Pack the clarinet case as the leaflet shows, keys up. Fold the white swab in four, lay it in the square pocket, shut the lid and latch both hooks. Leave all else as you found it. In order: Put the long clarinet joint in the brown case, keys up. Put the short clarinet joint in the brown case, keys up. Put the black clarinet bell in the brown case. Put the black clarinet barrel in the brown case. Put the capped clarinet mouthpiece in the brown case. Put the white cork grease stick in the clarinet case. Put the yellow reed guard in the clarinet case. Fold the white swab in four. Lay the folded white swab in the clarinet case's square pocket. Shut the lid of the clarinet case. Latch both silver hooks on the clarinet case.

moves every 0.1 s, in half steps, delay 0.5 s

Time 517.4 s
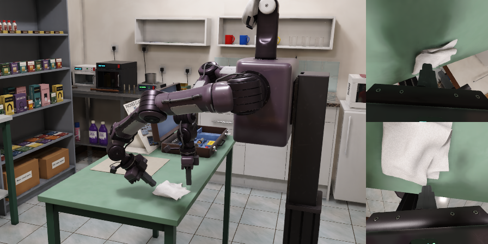C513 R505649618505600497512502599000e531539674 L469646608566573520524455586000e473552545

R454490477500512500500 L460438439499496534535
R467492482500510500500 L457438439500496533500
R483496491 L457436439501494534500
R496498496 L459436440500494535500
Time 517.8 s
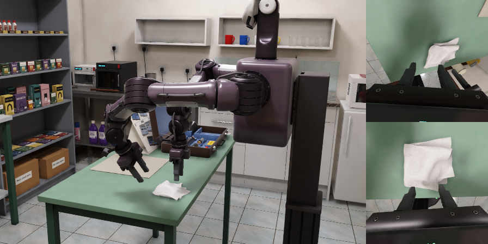C513 R492640611500600500531500595058e525536668 L459632594545586522531461587055e466539520

R503498500500500503500 L459434440499496534500
L459434440499496534500
L456434440499494534500
L456434440499494534500e535480446
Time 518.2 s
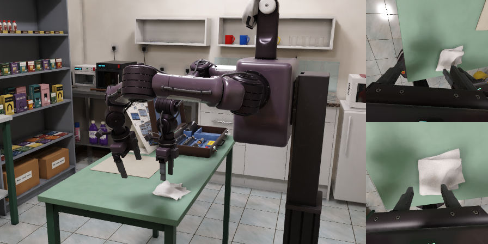C513 R482638606501600500540500591060e520537660 L449618581520595523537470588104e468528500

R501500501 L457432439500496535500
L457432439500496535500
L460436442499494534500
L463438447499494531500
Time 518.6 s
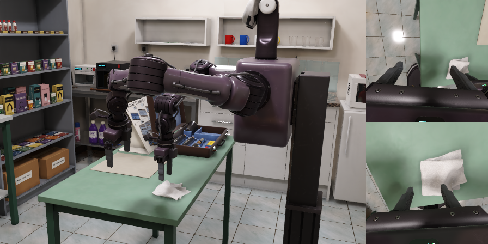C513 R481638605500600500541500591060e520537660 L439604567493597524540480590104e475522484

L468446453497496527500
L475456464499496523500
L487474480
hold
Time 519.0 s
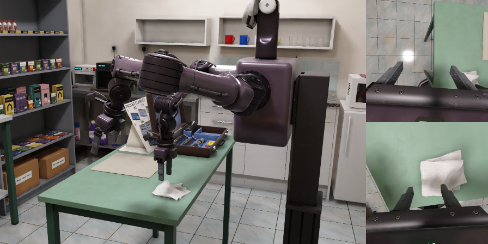C513 R481638605500600500541500591060e520537660 L427587552464590524540492591104e486520468

L503498503
L504498504499500501500
hold
hold
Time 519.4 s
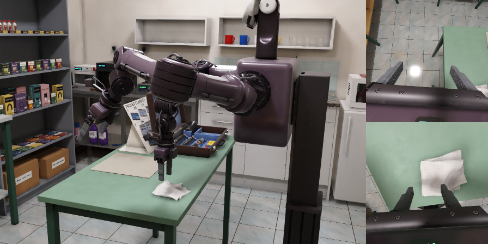C513 R481638605500600500541500591060e520537660 L421577543448583522538499593104e490522462

hold
hold
hold
R503498503
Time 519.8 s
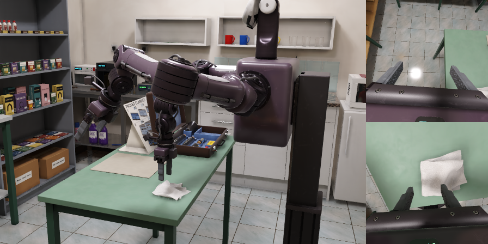C513 R481638605500600500541500591060e520537660 L420576542447582521538500593104e491522462

hold
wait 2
R506532500503500497500
R509566498506500497500e483532470
R509580498504500499500
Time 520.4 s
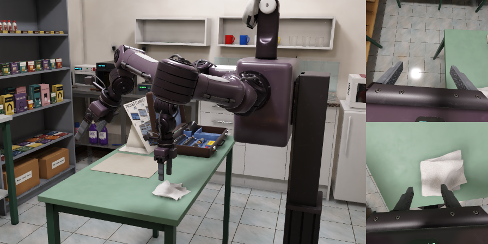C513 R481638605500600500541500591060e520537660 L420576542447582521538500593104e491522462

R504576499
R504558502
R504534502
R504514502 L504498502
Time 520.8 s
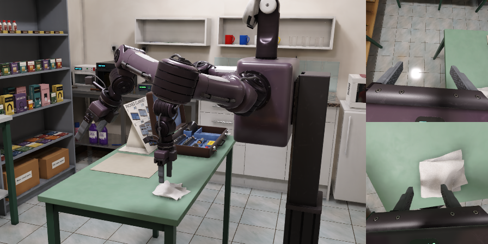C513 R481643605501600502541498591060e519538659 L420576542447582521538500593104e491522462

R503504500
R503504500500500500493
hold
R503504500500500500493
